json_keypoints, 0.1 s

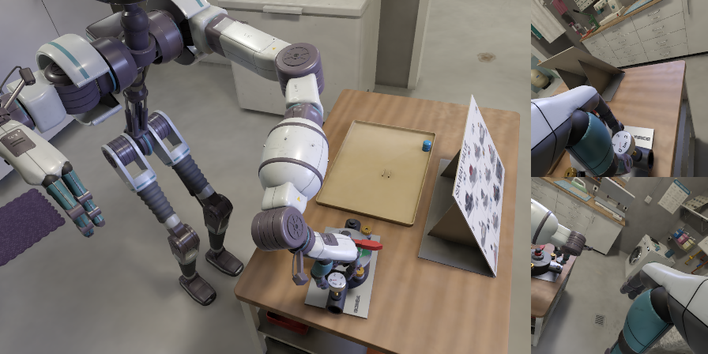R 496 -455 1293, 0 0 -100, 100 0 0, 119, tips 21 -14 152, 30 130 154, 6 130 155. L 836 -126 937, 0 -1 -100, -50 -87 1, 23, tips 22 -28 153, 23 -86 155, 9 -56 78. Base. Camera 1124 -569 1795, -52 49 -69, 76 64 -12
{"right": {"points": [495.6, -455.2, 1413.3, 426.2, -455.2, 1293.3, 565.2, -455.2, 1293.4], "thumb": [21.3, -13.6, 151.9], "index": [29.9, 129.6, 153.6], "middle": [5.8, 130.3, 154.5]}, "left": {"points": [836.7, -124.9, 1057.3, 825.8, -144.4, 937.5, 847.2, -106.9, 937.2], "thumb": [21.8, -27.6, 153.0], "index": [22.8, -86.4, 154.6], "middle": [9.0, -55.8, 78.1]}, "base": [0.0, 0.0, 0.000]}

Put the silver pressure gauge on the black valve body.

{"right": {"points": [495.7, -454.9, 1413.1, 426.3, -454.8, 1293.1, 565.3, -454.9, 1293.2]}, "left": {"points": [836.5, -123.9, 1057.5, 829.9, -137.0, 937.6, 844.0, -112.8, 937.4], "thumb": [23.0, -39.7, 150.8], "index": [24.4, -74.5, 152.3], "middle": [9.0, -55.9, 78.0]}, "base": [0.0, 0.1, 0.000]}
